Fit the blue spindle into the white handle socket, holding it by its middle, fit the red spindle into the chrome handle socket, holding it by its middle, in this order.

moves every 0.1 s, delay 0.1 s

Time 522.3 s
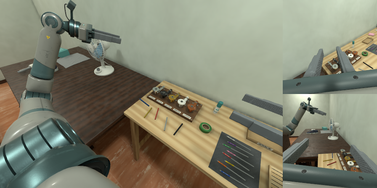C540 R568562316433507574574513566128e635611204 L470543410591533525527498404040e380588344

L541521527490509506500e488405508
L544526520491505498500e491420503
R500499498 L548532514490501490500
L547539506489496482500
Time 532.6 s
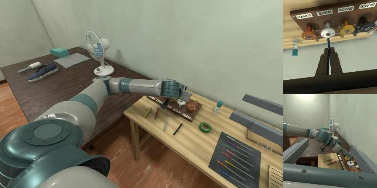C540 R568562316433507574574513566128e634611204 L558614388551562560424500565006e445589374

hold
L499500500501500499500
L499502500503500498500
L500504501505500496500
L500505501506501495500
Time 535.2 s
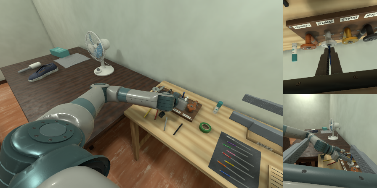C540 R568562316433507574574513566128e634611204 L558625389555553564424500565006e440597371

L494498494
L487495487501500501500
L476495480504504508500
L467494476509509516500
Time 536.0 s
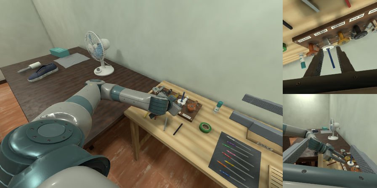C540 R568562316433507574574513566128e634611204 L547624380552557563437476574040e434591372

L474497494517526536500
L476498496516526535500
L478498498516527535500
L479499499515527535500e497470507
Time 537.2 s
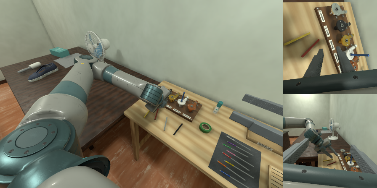C540 R568562316433507574574513566128e634611204 L526624378531576556569441542040e430563378

L488508501508534532500
L489510501507535531500
L490514501506534530500
L491517501505533529500
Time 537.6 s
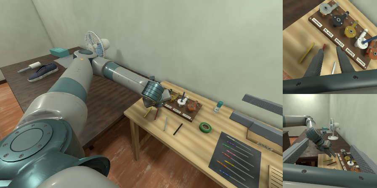C540 R568562316433507574574513566128e634611204 L522627379524581553595469505040e431558379

L493520501503527523500e509493502
L495520500502520517500e509495502
L497516500501512509500e505499501
L498510499e504503500
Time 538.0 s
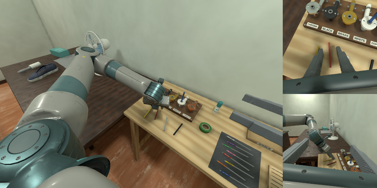C540 R568562316433507574574513566128e634611204 L520633380517585550596496473040e433555379

hold
hold
hold
hold
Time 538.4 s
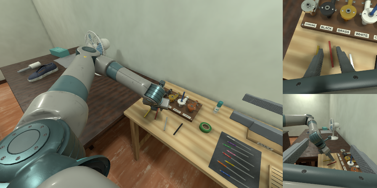C540 R568562316433507574574513566128e634610204 L520635379517585550595500468040e434555379

L500507501500499500480
L501515502
L501526503
L501531503
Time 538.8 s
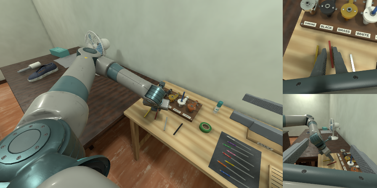C540 R568562316433507574574513566128e634610204 L520638380516585550595500469020e434556379

L500527502
L500517501
hold
L500502499
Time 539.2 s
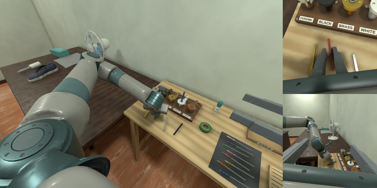C540 R568562316433507574574513566128e634610204 L520647381516585550595500469020e435561379

hold
hold
L500501499500500500480
hold
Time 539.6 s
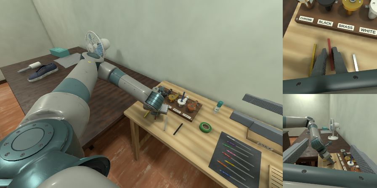C540 R568562316433507574574513566128e634610204 L520647381516585550595500469017e436562379

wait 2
L499500499
L499497500
L499492500
L500483501
L500474503
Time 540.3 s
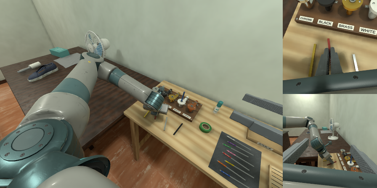C540 R568562316433507574574513566128e634610204 L520646381516585550595500469006e435561379

L500469508
L500470512
L500478512
L500486509
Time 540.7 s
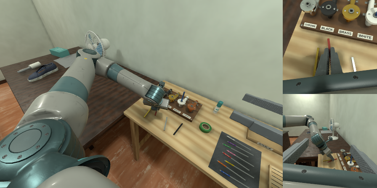C540 R568562316433507574574513566128e634610204 L520638383516585550595500469006e433557379

L500493505
hold
hold
hold
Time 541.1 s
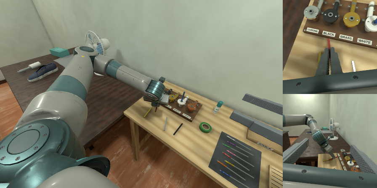C540 R568562316433507574574513566128e634610204 L520634386516585550595500469006e432555379

L499495502500496498500
L499491506499492494500
L498484513498484487500e488496497
L498479518498477480500
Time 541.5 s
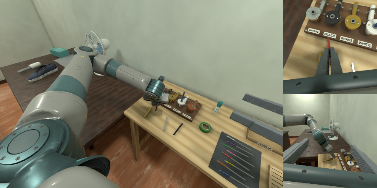C540 R568562316433507574574513566128e634610204 L520633387517585550596497474006e431555379

L497476521497472475500
L496476521496469472500
L496478520495468471500
L496479519494468471500
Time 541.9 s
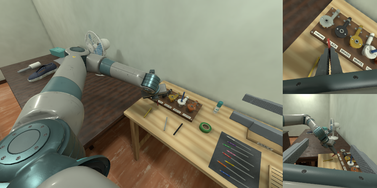C540 R568562316433507574574513566128e634611204 L519626394523582553595470505006e424555377

L497481519493468470500
L497482518493469470500
L497484518492469469500
L497485517491470469500
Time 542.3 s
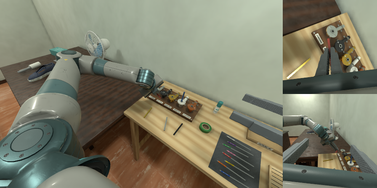C540 R568562316433507574574513566128e634611204 L518620400530577557572443539006e416557374

L497486516490470468500
L498487516490471468500
L499488515489472468500e485504493
L499489515488473467500
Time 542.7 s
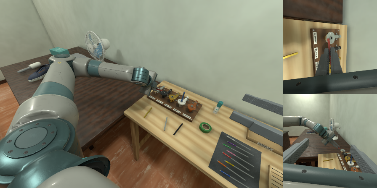C540 R568562316433507574574513566128e634611204 L518616406537571560531430564006e409560371

L500489515487473467500
L499491515486474467500
L500492514485474467500
L501493514485475466500
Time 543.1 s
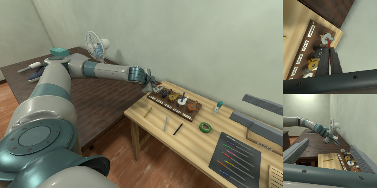C540 R568562316433507574574513566128e634611204 L518614411544565562484438577006e404562369

L502494514485476466500
L503495514484477466500
L504497514483478466500
L504500514483479468500
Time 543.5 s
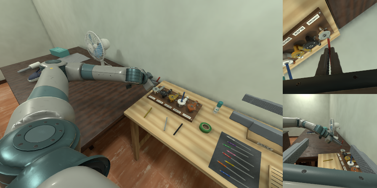C540 R568562316433507574574513566128e634611204 L518612416550558564444466575006e400565367

L505504513486483473500
L505507511490488480500e503508500
L504506507494493488500
L502504504
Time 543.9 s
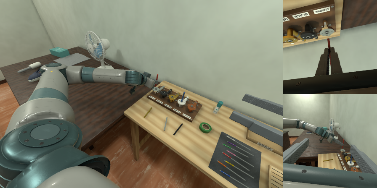C540 R568562316433507574574513566128e634611204 L520614421554553565425497566006e399568365

L501501501
hold
hold
hold
L500500498
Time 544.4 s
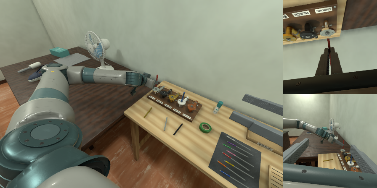C540 R568562316433507574574513566128e634611204 L520615422555552565424500564006e400568366

L500502498
L500505498
L500506498
L500507498
L500506498
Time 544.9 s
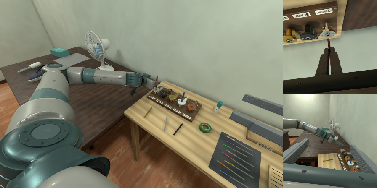C540 R568562316433507574574513566128e634611204 L520616421555552565424500564006e400569366

L500506498
L500506499
L500506499
L500506499
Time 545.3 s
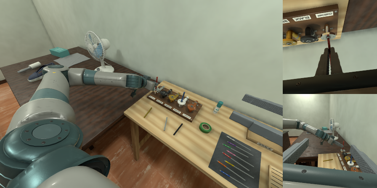C540 R568562316433507574574513566128e634611204 L520619421555552565424500564006e400570366

L500506499
L500507499
L500507499
L500506499
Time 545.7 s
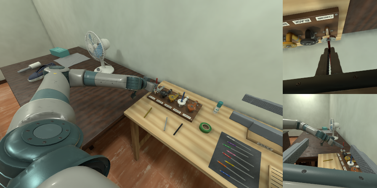C540 R568562316433507574574513566128e634611204 L520622421555552565424500564006e400571366

L500506499
L500506499
L500506499
L500505499
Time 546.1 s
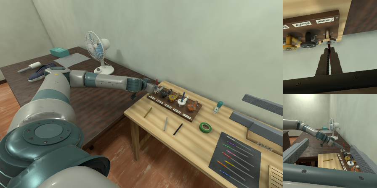C540 R568562316433507574574513566128e634611204 L520624421555552565424500565006e401572366

L500504499
hold
hold
hold
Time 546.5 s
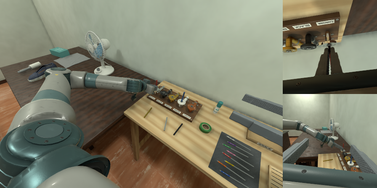C540 R568562316433507574574513566128e634611204 L520625421555552565424500564006e401573366

L500501499499500501534
L500500498
L497497496500500500500
L493496491
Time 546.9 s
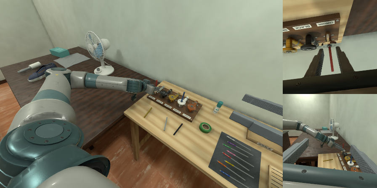C540 R568562316433507574574513566128e634611204 L520626421555553565424500564040e401573365

L486494483
L481491476
L477485472
L476479472
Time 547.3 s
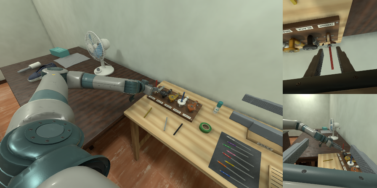C540 R568562316433507574574513566128e634611204 L517625417555552565424500564040e397572364

L479473474
L482469478
L488470483
L491474489
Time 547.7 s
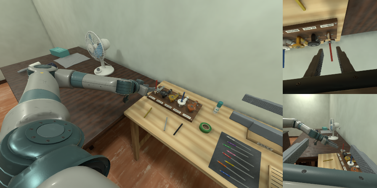C540 R568562316433507574574513566128e634611204 L510617409555552565424500564040e390566359

L496483493
L497490496
hold
hold
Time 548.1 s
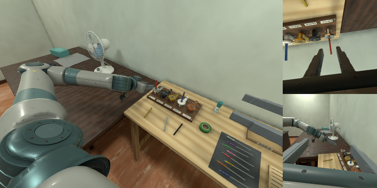C540 R568562316433507574574513566128e634611204 L508611406555552565424500564040e387563358

hold
hold
hold
hold
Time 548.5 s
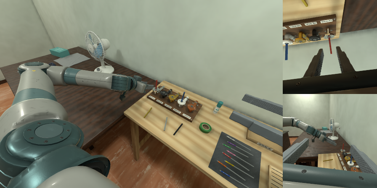C540 R568562316433507574574513566128e634611204 L507610406555552565424500564040e386563358

hold
hold
hold
hold
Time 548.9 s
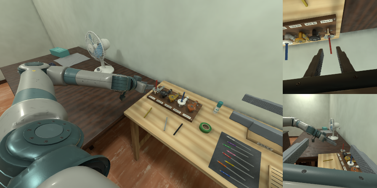C540 R568562316433507574574513566128e634611204 L507610406555552565424500564040e386563358

done
